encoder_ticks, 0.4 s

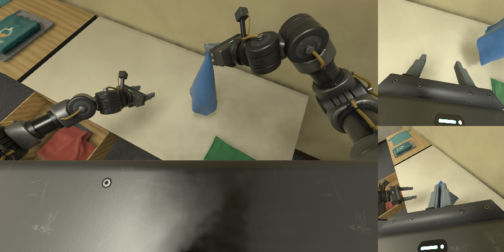R joints 52 29 -44 124 -68 -49 104, 571 -71 607, 69 52 -50, 60 -80 0, 5. L joints 31 46 -60 110 -18 -40 66, 553 199 387, 68 -37 -64, -48 -88 0, 70. Torso joints 944. Base. Head 0 66. Camera 110 0 996, 41 0 -91, 0 -100 0
2644,2378,1545,3455,1278,1486,3229,5,2401,2576,1369,3300,1840,1593,2800,70,944,0,0,2048,2048,2798

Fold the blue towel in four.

2644,2378,1545,3455,1279,1486,3229,7,2401,2576,1368,3300,1840,1593,2800,70,944,0,0,2048,2049,2797
